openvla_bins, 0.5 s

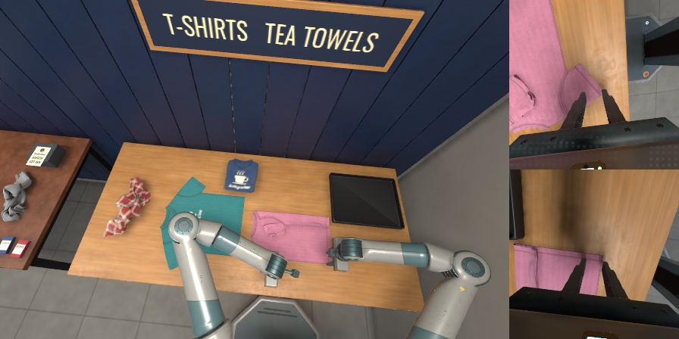R 344 411 1078, -3 47 88, -10 88 -47, 39. L 63 457 1042, -3 47 88, -9 88 -47, 39. Base. Camera 1970, 4 -47 -88

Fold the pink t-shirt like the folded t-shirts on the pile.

128 135 136 128 128 128 71 126 135 136 128 128 128 71 128 128 128
